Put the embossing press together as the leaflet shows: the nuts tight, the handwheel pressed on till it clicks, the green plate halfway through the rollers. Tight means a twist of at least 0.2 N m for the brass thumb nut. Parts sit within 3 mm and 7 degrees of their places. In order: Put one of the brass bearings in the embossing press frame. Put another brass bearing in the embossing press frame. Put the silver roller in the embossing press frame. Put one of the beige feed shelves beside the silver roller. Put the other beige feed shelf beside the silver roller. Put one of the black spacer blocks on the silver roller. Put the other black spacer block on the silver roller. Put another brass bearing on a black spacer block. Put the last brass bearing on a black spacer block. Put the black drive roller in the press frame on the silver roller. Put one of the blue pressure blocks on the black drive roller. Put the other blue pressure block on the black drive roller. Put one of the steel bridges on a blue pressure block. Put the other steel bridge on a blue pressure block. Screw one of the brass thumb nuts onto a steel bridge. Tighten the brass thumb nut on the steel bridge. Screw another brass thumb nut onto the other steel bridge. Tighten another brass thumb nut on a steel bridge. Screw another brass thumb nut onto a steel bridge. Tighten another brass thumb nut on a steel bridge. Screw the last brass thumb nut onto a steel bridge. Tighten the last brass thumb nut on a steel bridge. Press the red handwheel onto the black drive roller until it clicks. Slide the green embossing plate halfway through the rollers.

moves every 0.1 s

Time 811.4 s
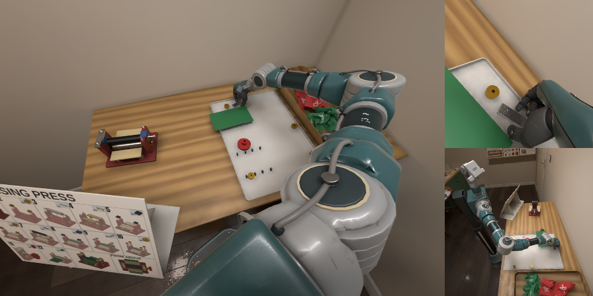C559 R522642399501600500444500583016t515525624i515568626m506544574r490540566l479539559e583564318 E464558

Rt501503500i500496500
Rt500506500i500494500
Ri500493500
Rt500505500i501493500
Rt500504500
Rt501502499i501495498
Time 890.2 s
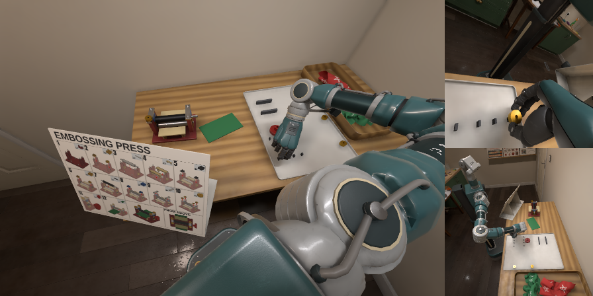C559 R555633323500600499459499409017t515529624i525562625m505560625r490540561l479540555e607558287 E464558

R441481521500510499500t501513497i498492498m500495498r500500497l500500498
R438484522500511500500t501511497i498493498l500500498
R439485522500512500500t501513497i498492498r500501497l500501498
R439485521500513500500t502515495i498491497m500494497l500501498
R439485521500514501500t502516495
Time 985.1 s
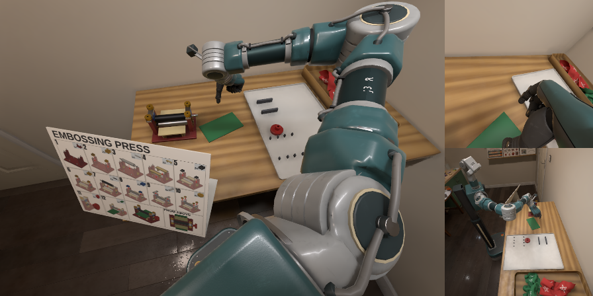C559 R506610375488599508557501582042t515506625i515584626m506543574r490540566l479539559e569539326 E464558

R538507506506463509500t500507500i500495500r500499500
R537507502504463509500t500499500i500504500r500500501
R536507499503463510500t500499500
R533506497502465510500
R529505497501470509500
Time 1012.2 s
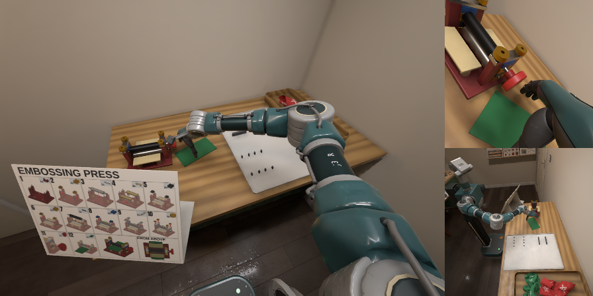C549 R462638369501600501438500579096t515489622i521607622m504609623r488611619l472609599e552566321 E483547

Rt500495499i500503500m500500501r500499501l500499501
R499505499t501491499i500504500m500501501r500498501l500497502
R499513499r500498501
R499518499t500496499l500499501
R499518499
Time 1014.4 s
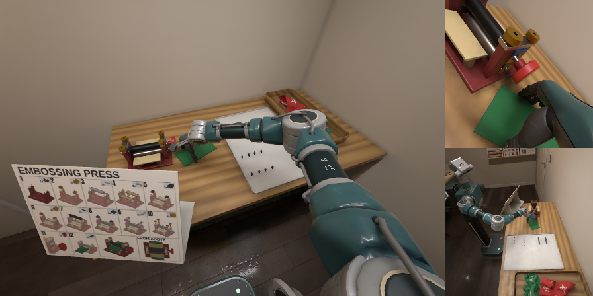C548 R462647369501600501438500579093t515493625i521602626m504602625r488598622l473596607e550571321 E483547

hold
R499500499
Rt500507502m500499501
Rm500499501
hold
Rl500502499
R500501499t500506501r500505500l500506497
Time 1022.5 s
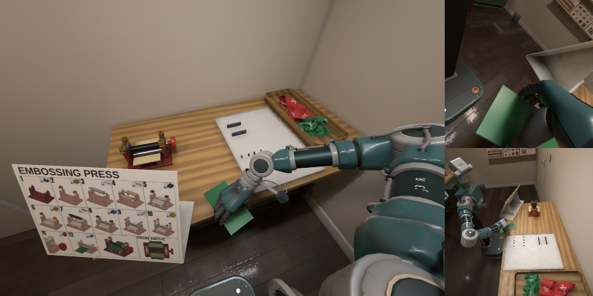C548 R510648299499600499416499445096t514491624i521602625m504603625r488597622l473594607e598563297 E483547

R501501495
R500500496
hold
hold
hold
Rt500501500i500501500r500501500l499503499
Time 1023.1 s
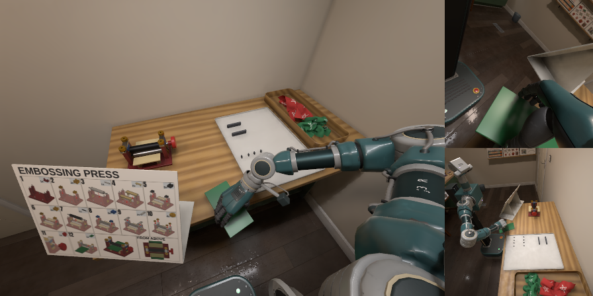C548 R510648298500600499416499446095t515492624i521601625m504603625r488597622l473595607e599563296 E483547

Rt500497499i500504499m500502500r500506500l499507497
Rt500493498i500507498m500505499r500511499l499511494
Rt500493497i500506497m500506498r500511498l500508496
Rm500504499r500507498
Rr500503499l500504497
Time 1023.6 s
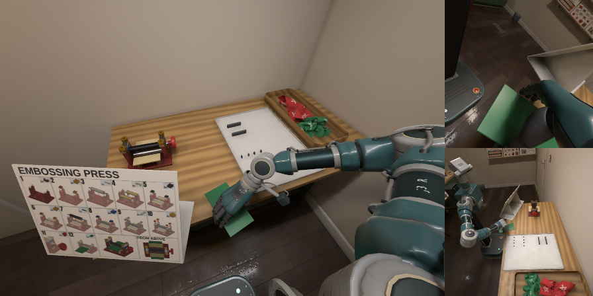C548 R510648298500600499416499446096t515485621i521606624m504609624r488609620l472605602e599563296 E483547

hold
Rt500499500
Ri500504498
Rt500499500
Rt500501500
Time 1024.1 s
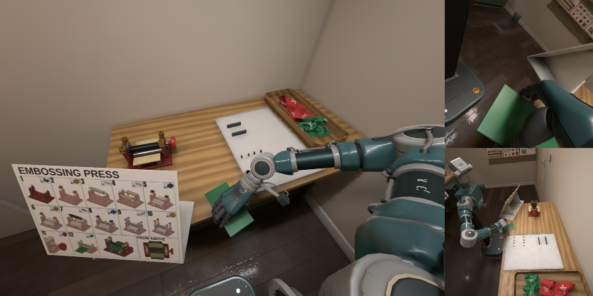C548 R510648298500600499416499446096t515484621i521605624m504609624r488610620l472607600e599563296 E483547

hold
hold
Rt500499500
hold
hold
hold
R499499499
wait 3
R500503498501501499500r500501500
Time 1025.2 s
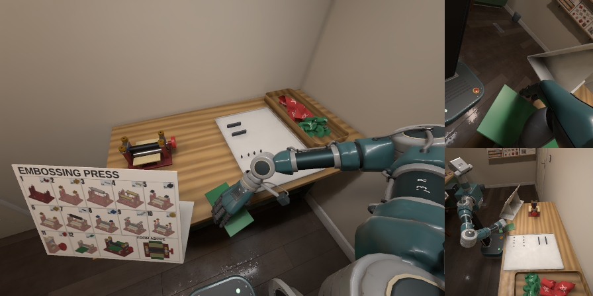C548 R510648298500600499416499446096t515484622i521605624m504609624r488610620l472607600e599563296 E483547

R500505498502502498500
R500507498502502498500
R500506499i501505497
R500505499i501506496
R500504499i501507496
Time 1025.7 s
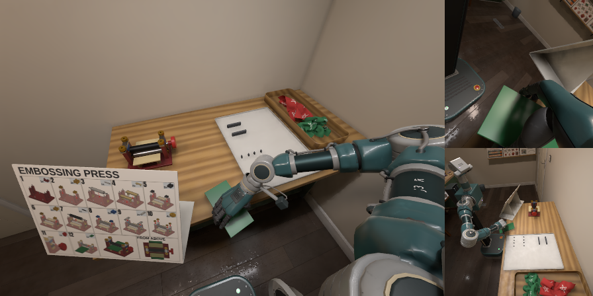C548 R511650298502600501415502447096t515484622i521608623m504609624r488611620l472607600e598564297 E483547

Ri500503498
Ri500500501
hold
hold
Rt502511502i500498500
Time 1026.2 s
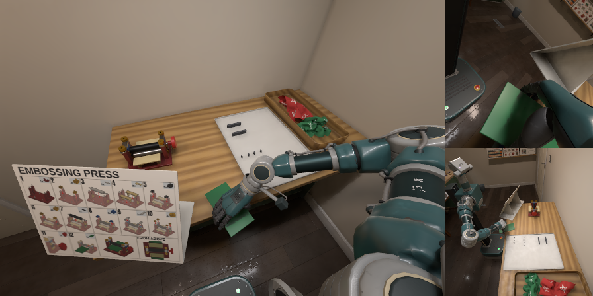C548 R511651298502600501415502447096t515484622i521610622m504609624r488611620l472607600e598564297 E483547

Rt503519504
Rt503521504
Rt503523503
Rt503523503
Rt503523502
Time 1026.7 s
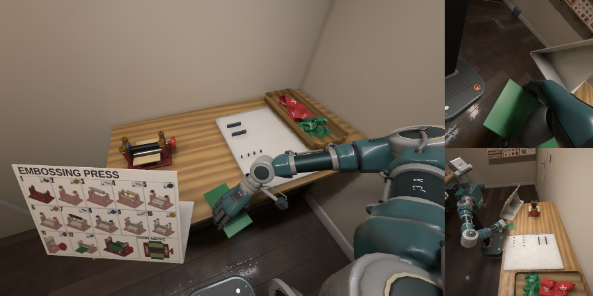C548 R511651298502600501415502447095t519502626i521614620m504611624r487612619l472607600e598564297 E483547

Rt502524501
hold
Rt500521500i500492504
Ri500491504r500496501
hold
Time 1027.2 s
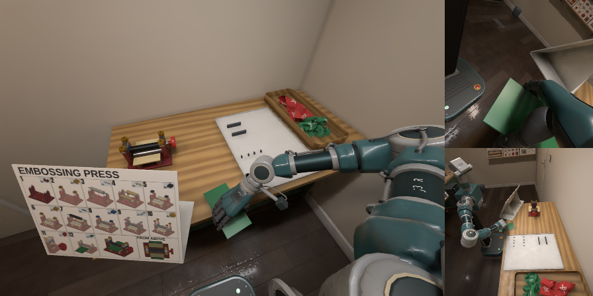C548 R511651298502600501415502447095t521505627i521618618m504613623r487614618l472607600e598564297 E483547

hold
R499499498
R499497498
R499494499
R499491499
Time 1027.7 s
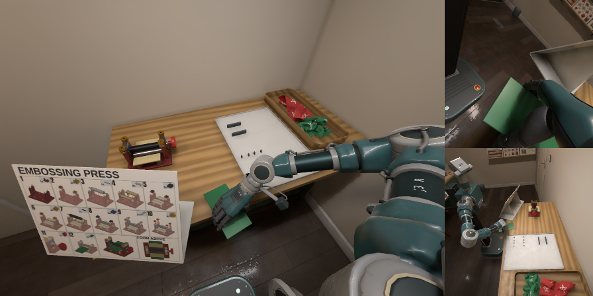C548 R511650297502600501415502447095t521505627i521618618m504613623r487614618l472607600e598563296 E483547

R499488499
R500487499
R500491499
R499496499
hold
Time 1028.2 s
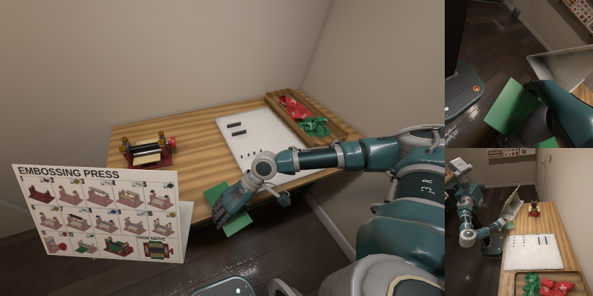C548 R511645298502600501415502447095t521505627i521618618m504613623r487614618l472607600e600562295 E483547

hold
R500482499
R500465499e508486492
R498454499
R494455501
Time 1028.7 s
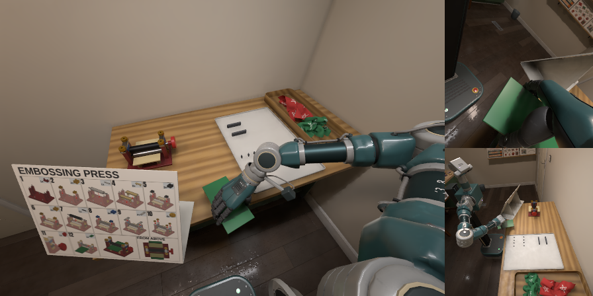C548 R510634298501600501415502448095t521505627i521618618m504613623r487614618l472607600e602558293 E483547

R484460507500501499500
R473469513500502499500
R463480518500503499500
R459490521500504499500e465491531
R458495522501504499500e462491530
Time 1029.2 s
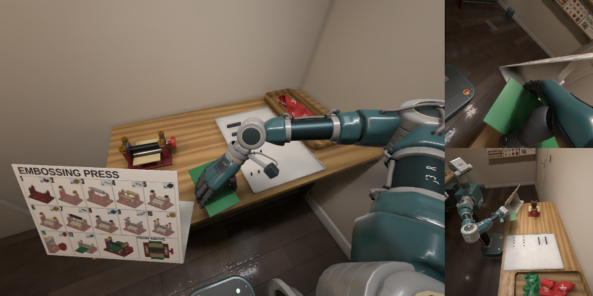C548 R497620306503600501413503451095t521505627i521618618m504613623r487614618l472607600e591552303 E483547

R458496521501504500500e463493526
R457495521501504500500
R457495521501504500500
R457495520501504500500
R457496519501505500500
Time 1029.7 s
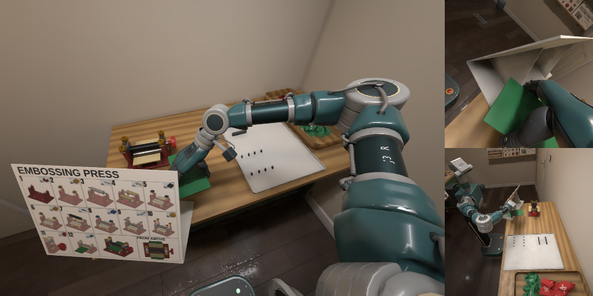C548 R475618318505600501410505457095t521505627i521618618m504613623r487614618l472607600e571550316 E483547

R456496518501505499500e459495514
R455495517501504499500e458495512
R454494515500504500500e457498510
R454494512500504500500e456501508
R454494509501504500500e456498505
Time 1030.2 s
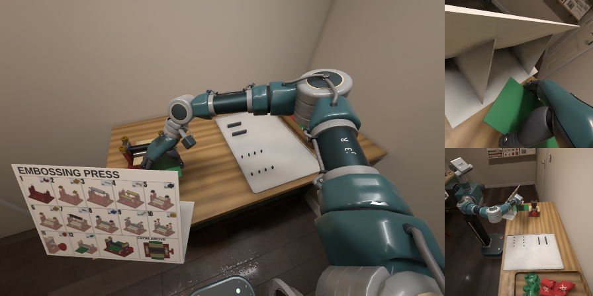C549 R452616327507600501407506465095t521505627i521618618m504613623r487614618l472607600e549548322 E483547

R453496506501504500500
R455505504501504500500
R460517503501504499500
R472531502501503500500
R484540501501503500500e480523499
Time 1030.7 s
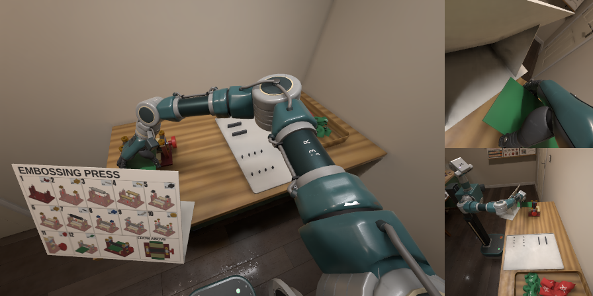C548 R432622330508600501405508471095t521505627i521618618m504613623r487614618l472607600e528552322 E483547

R494540500e487522499
R498532499e492519499
R500519499e499511499
hold
hold
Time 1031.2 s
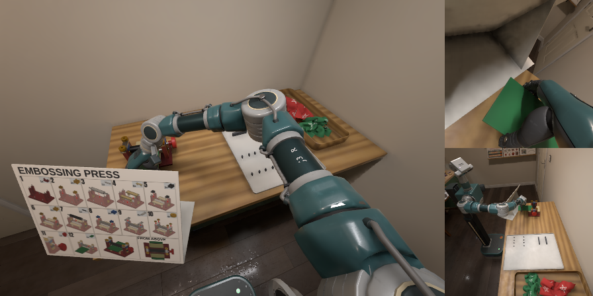C549 R430635330508600501404508472095t521505627i521618618m504613623r487614618l472607600e524559322 E483547

hold
R499501499
R498503499
R498504499500500499500
R499504500
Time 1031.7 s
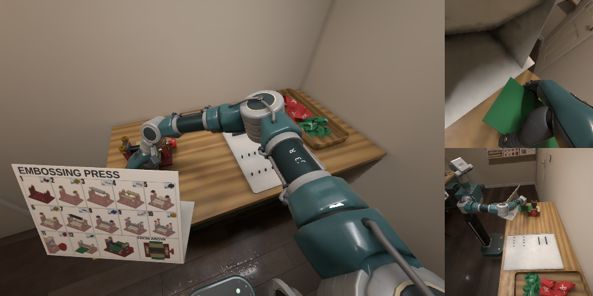C548 R430637330509600501404509472095t521505627i521618618m504613623r487614618l472607600e524560322 E483547

R499503502
R498501504
R497500507
R497499510
R496499512
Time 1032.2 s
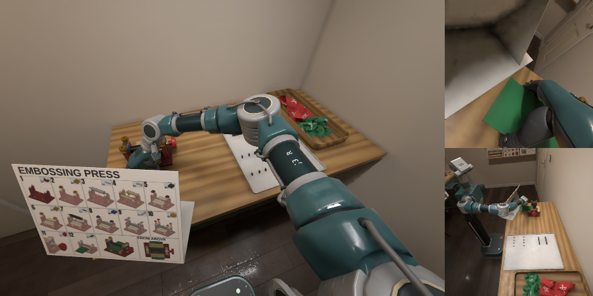C548 R429637335509600501404509472095t521505627i521618618m504613623r487614618l472607600e522562321 E483547

R496500512
R496500512
R496499513
R497499510
R498500506
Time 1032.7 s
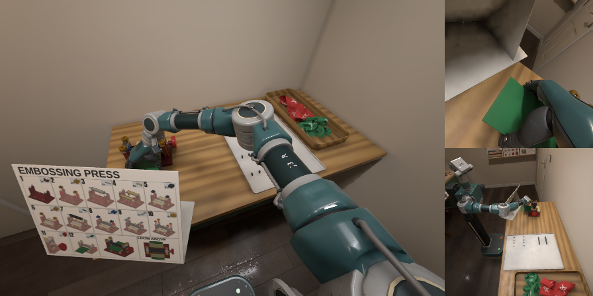C549 R427637341508600501404508472095t521505627i521618618m504613623r487614618l472607600e519565320 E483547

hold
hold
hold
Rt499510500i500495502m500498500r500498501
Rt501500500i500500501m500500501r500500501
Rt500499500i500501499m500501499r500501499l500501499
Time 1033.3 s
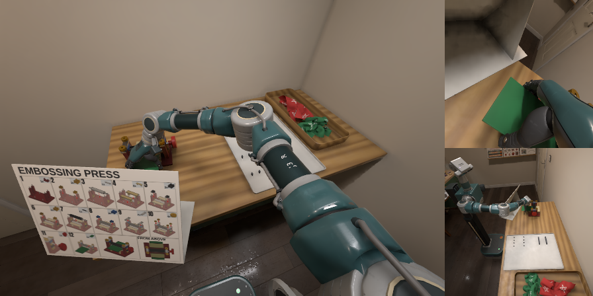C548 R427638341508600501404508472096t521504627i521618618m504613623r487614618l472607600e518565320 E483547

Rt500499501i500501499m500502499r500502499l500502499
Rt500499500i500502498m500502498r500502498l500503498
R499499499500500500500t500499500i500503498m500503498r500503498l500503498
Rt498486495i500505496m500507494r500507494l500507494
Rt495479492i500501498m500505495r500505496l500505496
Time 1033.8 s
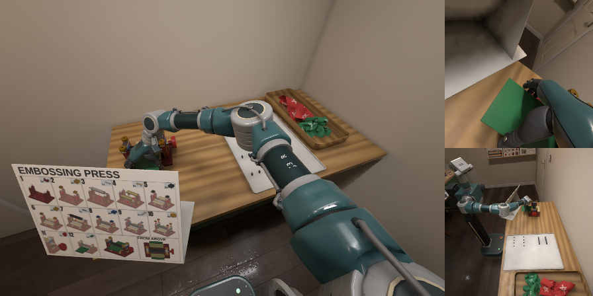C548 R427637341509600501404509472096t521499626i521622615m504618620r487619615l472612596e518565320 E483547

Rt495481492i500497501m500502498r500502498l500502498
Rt496489495i500495503m500497501r500497502l500498502
Rt498495498i500494504m500496503r501496503
Rm500496503r500495503
R499498498i500497502r500497502
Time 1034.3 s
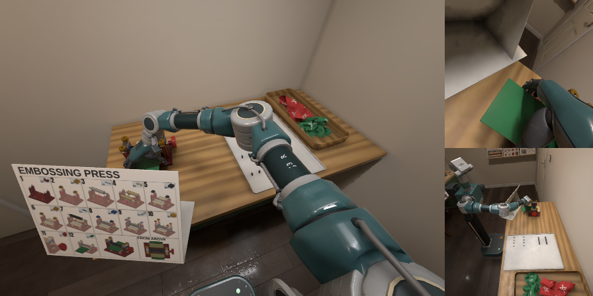C548 R427637341509600501404509472096t516479618i521617618m504617619r487618615l472613596e518565320 E483547

R498495498
R497490498
R497485498e497489500
R498486498e498489500
R499492498e498495500
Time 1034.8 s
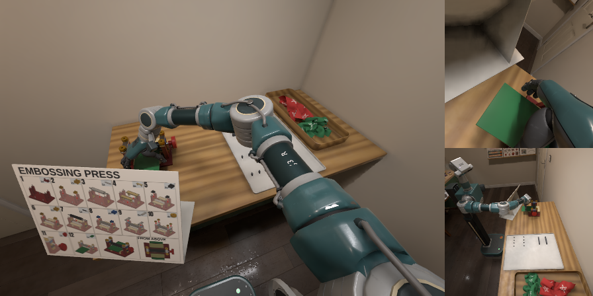C548 R426633341508600502404509472096t516479618i521615619m504616620r487616616l472613596e518562320 E483547

Re498503500
hold
hold
R502499489498496501500t500504502i500494504m500493504r500494503l500495504
R505498479495493502500t500509505i500489506m500488505r500489505l500490507
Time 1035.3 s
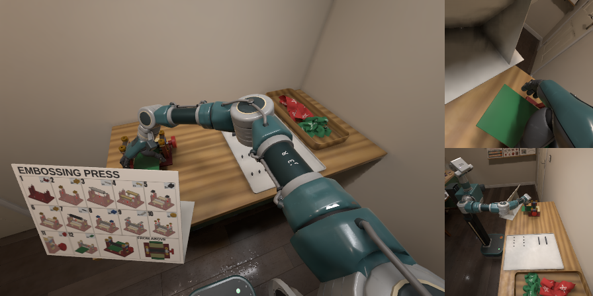C549 R426632340508600500405508471096t515480619i521614620m504614621r487615617l472612597e518562321 E483547

R507498475493490502500t500510505i500486506m500487504r500489505l500490507
R506498475493489503500t500509504i500486503m500488502r500490503l500490506
R506499476492488502500t500511502i500490501m500489500r500490501l501492504e503510499
R505499475492489502500t500510501i500490500m500488500r500488500l501491504e502508499
R505499475493490501500t500510500i500490500m500489500r500489500l500491504
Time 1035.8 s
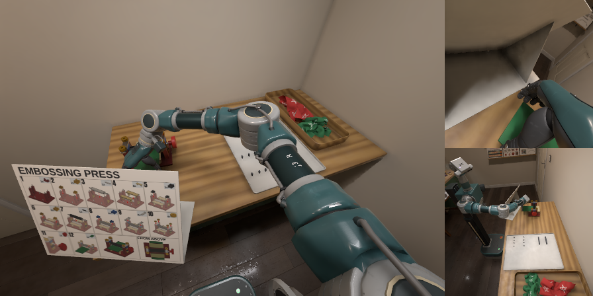C548 R429631327505599488412499453083t516496625i521594626m504594625r487596622l473596607e522566321 E483547

R505499477494492501500t499511500i500496500m500495500r500496500l500493503
R503499485496495500500t499504500i500496500m500496500r500495500
Rt500505500r500496500
Ri500498500
R499499499t501513500i500494500m500496500
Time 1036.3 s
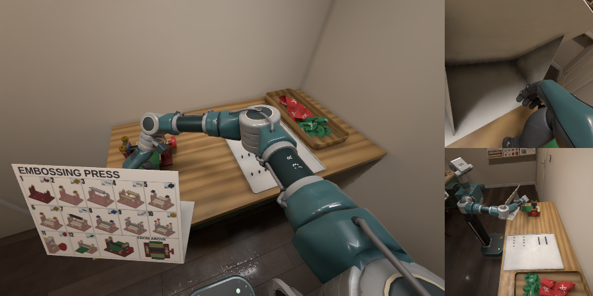C548 R431631321505598483416495446065t515506625i521587626m504586625r487587622l472589609e523568321 E483547

Rt500501500i500499500m500499500
R500500499i500501500m500501500
R500507500
R499514501
R498514503
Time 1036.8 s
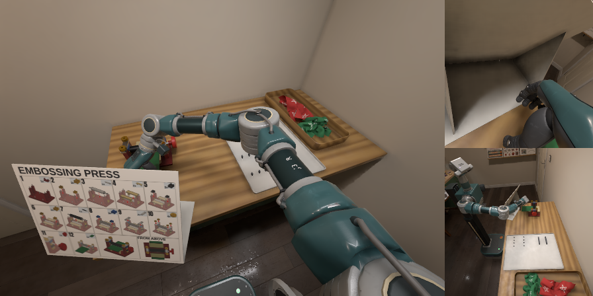C548 R430634321505598483416495446064t515508625i521586626m504586625r487587622l472589609e522570320 E483547

R498509504
R498504506501500501500
R497502507503500501500
R497500510505500501500
R496500512506500501500
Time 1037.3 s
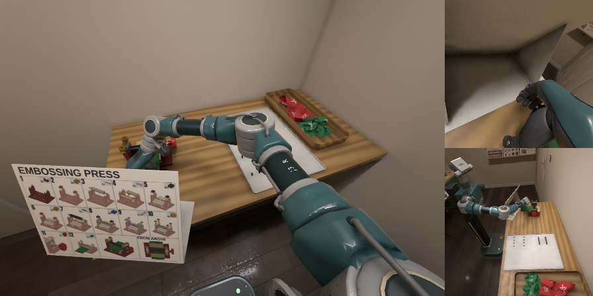C548 R429637325504599486416496446064t515507625i521586626m504586625r487587622l472589609e520572320 E483547

R495500514506500502500e495495499
R495500514507500502500
R495500514507500502500
R496501512507500501500
R498501507
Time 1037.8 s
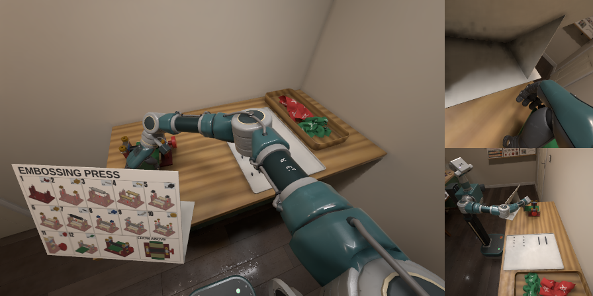C548 R427637333501600498416500445064t515507625i521586626m504586625r487587622l472589609e518570320 E483547

R499500502
hold
hold
R499499503
R498499508
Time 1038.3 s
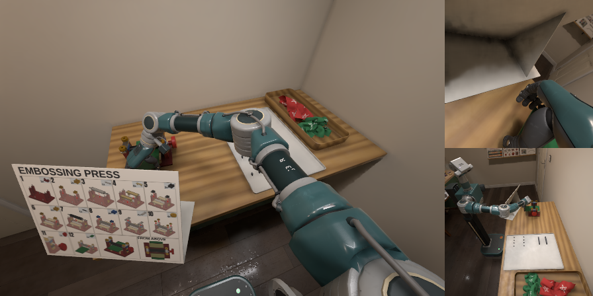C548 R427637335501600499416501445064t515507625i521586626m504586625r487587622l472589609e517570319 E483547

R496500510
R496500509
R497500507
R498499505
hold
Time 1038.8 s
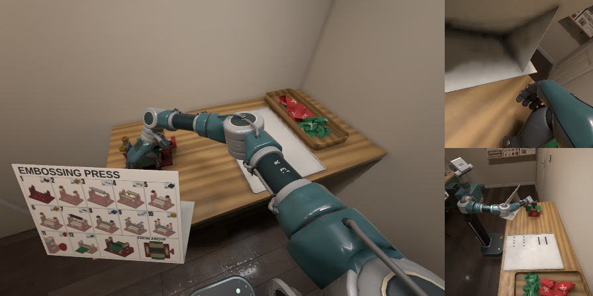C548 R426637340501600499416501445064t515507625i521586626m504586625r487587622l472589609e513571318 E483547

hold
R500500499
hold
hold
R502488492
R504475486
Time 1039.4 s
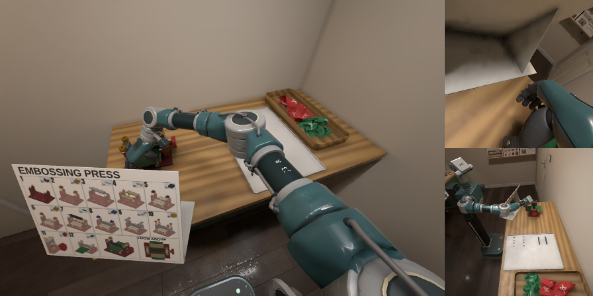C549 R426634338501600499416501446064t515507625i521586626m504586625r487587622l472589609e514570318 E483547

R504460487e514475507
R502453491500499500500e510471504
R501448493e506470503
R501449494
R500450495
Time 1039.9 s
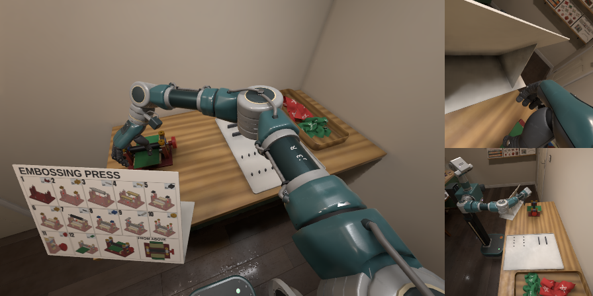C548 R427610335501600499417501445064t515507625i521586626m504586625r487587622l472589609e520556321 E483547

R500453496
R500461496e500479498
R501471497
R500485497
R499494498
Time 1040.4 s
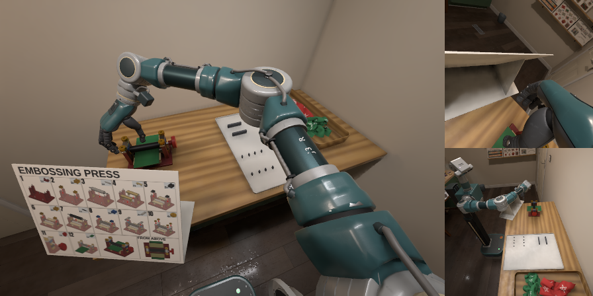C548 R427594334501600499416500445064t515507625i521586626m504586625r487587622l472589609e521547321 E483547

hold
R500500499
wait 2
Ri500501500
Rt500495500i500506500m500503500r500501500l500501500
Rt500488501i500510501m500510501r500506501l500503499
Rt500484499i500516499m500516500r500513501l500506498
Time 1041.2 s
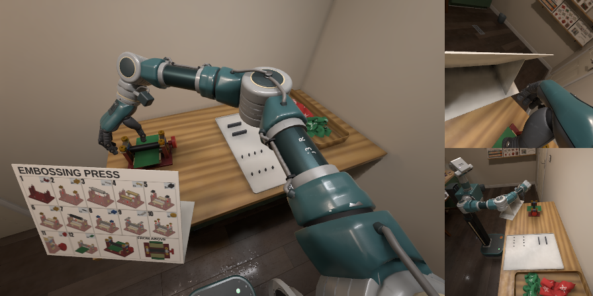C548 R427594334501600499416500445075t515502625i521592626m504590626r487589622l473589609e521547321 E483547

Rt500486498i500513498m500516500r500516500l500512495
Ri500508498m500510499r500513499
Rl500508496
Rl499505497
hold
